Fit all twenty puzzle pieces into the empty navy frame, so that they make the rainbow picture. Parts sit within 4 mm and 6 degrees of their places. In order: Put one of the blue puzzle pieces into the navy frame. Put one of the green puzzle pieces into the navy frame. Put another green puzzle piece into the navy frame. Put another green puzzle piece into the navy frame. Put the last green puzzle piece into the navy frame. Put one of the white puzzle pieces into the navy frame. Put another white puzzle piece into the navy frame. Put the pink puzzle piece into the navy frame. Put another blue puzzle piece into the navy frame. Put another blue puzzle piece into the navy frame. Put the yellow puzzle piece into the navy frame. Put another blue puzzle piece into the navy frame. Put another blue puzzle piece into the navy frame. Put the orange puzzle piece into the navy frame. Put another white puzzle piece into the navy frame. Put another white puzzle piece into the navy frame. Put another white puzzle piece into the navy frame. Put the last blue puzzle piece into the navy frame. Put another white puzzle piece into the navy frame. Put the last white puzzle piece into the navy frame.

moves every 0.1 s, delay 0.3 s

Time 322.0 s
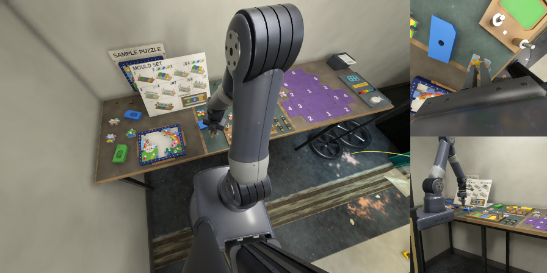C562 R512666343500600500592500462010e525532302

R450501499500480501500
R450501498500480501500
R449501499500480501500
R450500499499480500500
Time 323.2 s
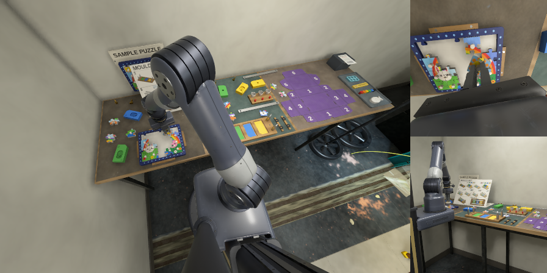C562 R447666343500600500588500548010e493543301

R453510499500482501500
R461511499500484501500
R471510499501488501500
R483507499501493501500
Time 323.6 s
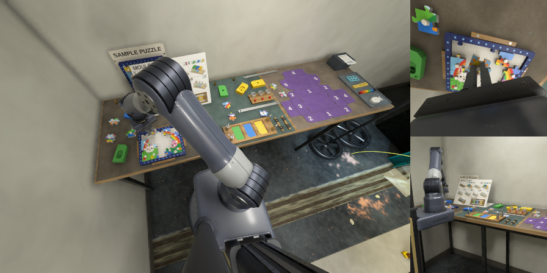C562 R424668343501600499569500572010e481553302

R493504499500497500500
R498502499
hold
R501500499500500501500
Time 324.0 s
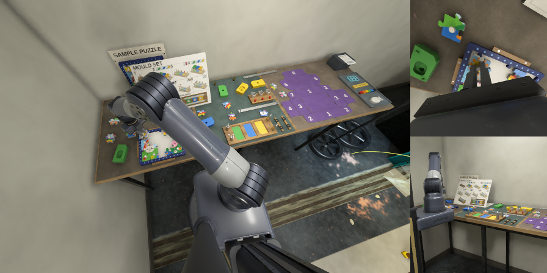C562 R413671343500600500557500582010e473562302

hold
hold
hold
R502499499
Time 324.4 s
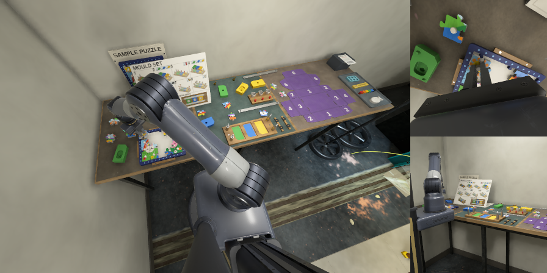C562 R412672343500600500557500582010e472563302

R503499499
hold
hold
hold
hold
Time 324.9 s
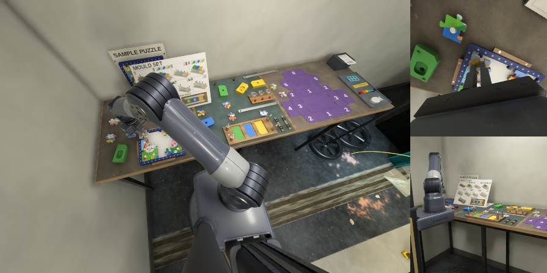C562 R413671343500600500557500582010e472562302

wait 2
R501501498
R501503497
R501507497
R501511498500499500500
R501511498
R501509498
R501507499
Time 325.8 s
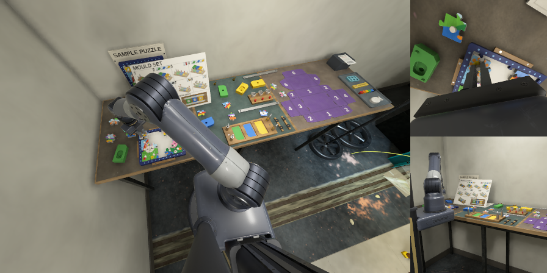C562 R413673342500600500557500582010e472563303

R502506499
R501504499
R501502499
hold
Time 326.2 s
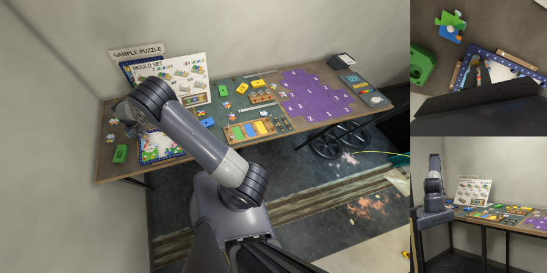C562 R413677342500600500556500583010e470565303

hold
R502500499501500500515
hold
R501500498500500500500
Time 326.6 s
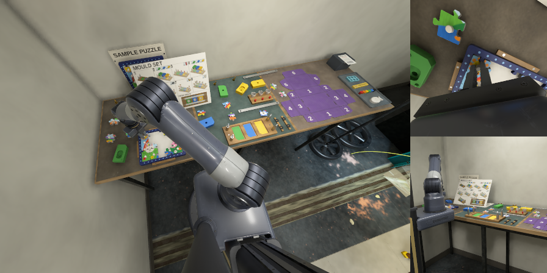C562 R413678342500600500556500583010e470566303

hold
hold
hold
hold
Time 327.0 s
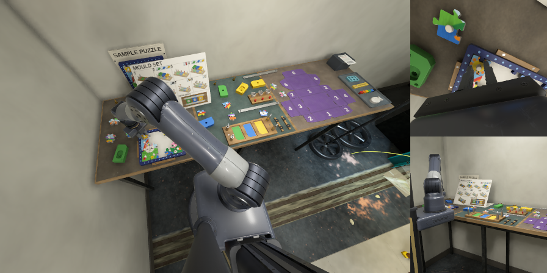C562 R413678342500600500556500583025e470566303

hold
R501497499
R502492499
R503483500
R507477502
R515481506
R525488510
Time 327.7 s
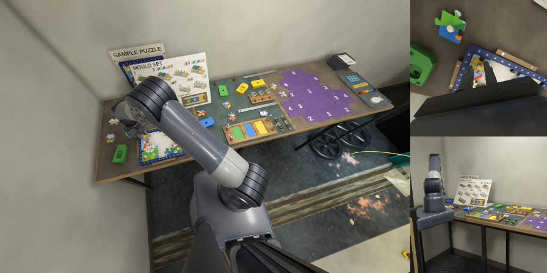C562 R413676342500600500556500583025e471565303

R535495515
R542499519
R546501520
R547500521
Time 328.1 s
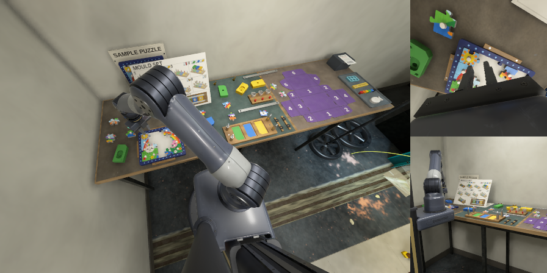C562 R421669346500600500556500583025e476558303

R548500521
R547500521
R546500521
R547500521
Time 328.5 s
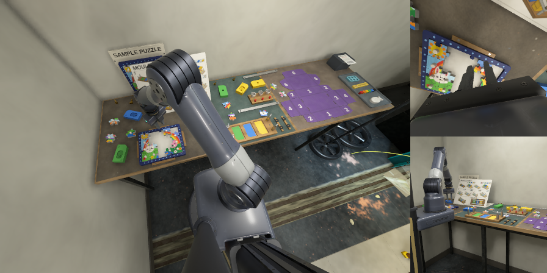C562 R440669356500600500556500583025e486553308

R547500521
R547500521
R546501521
R547501521
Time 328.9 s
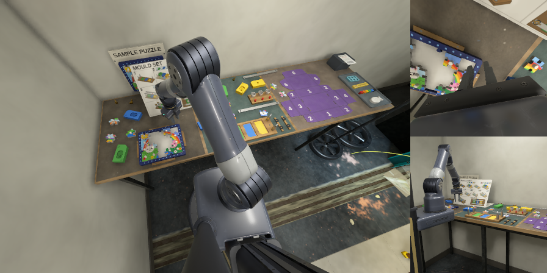C562 R461668366500600500556500583025e496549313

R547500521500500500500
R548499521
R547500521
R547500522
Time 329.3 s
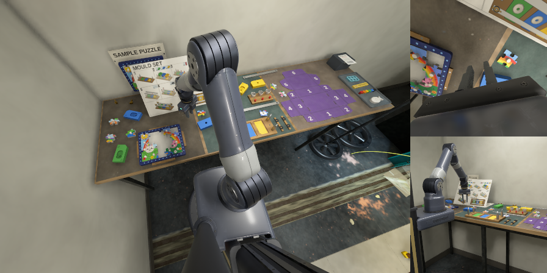C562 R481669375500600500556500583025e507548318

R546501521
R547501521
R547501521
R547502521
